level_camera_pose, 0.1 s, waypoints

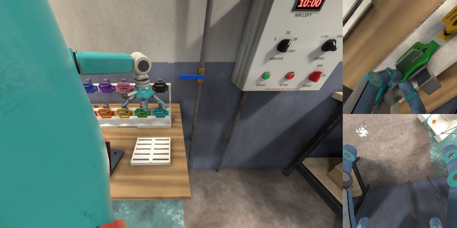R 503 -65 -1, 0 100 0, -58 0 82, 126, tips 0 -73 123, 72 0 123, 0 72 123, -72 0 123. L -122 331 519, -2 100 8, -100 -2 -1, 126, tips 0 101 103, 6 0 123, 0 -98 106, -6 0 123. Base. Head 55 35. Camera 455, 0 57 82, 100 0 0
R626484250500600500442500582126t500500500i500500500m500500500r500500500 L470583380498600508400498499126t500500500i500500500m500500500r500500500 B500500500 E500500

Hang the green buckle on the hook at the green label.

Li509500500m500499499r491500500 E499501
